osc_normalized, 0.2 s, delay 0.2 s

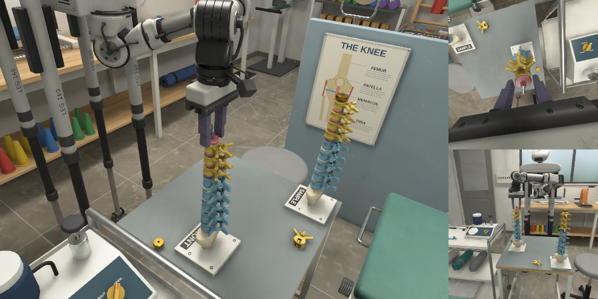R 717 -160 1076, 1 0 -100, -1 -100 0, 39. Base. Camera 1026 -607 1407, -44 71 -56, 83 56 5

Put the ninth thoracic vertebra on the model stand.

[0.000, 0.000, 0.000, 0.000, 0.000, 0.000, 0.17, 0.000, 0.000, 0.000]
